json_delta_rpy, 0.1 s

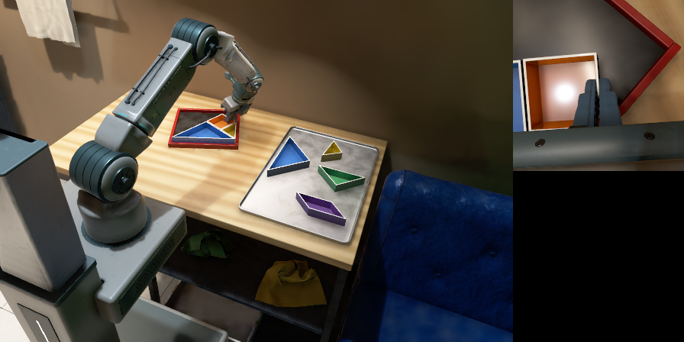R 704 3 36, 16 42 -89, 92 -38 -1, 3. Base. Camera -472 -555 834, 73 27 -63, 38 -92 4

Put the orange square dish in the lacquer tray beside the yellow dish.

{"arm": {"position": {"x": 0.3, "y": 0.1, "z": -0.3}, "grip": 0.14}}
